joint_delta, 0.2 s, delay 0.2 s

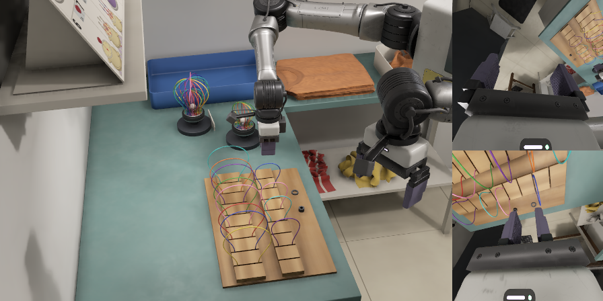R joints 93 63 -110 116 -97 74 -91, 445 -320 1015, 0 -1 -100, -57 -82 1, 27. L joints 117 28 -104 67 112 -99 38, 620 212 1328, 0 0 -100, 0 -100 0, 94. Torso joints 428. Base. Camera 1278 666 1976, -46 -65 -60, -80 59 -3

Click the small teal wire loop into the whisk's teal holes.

R481359513435511489527500
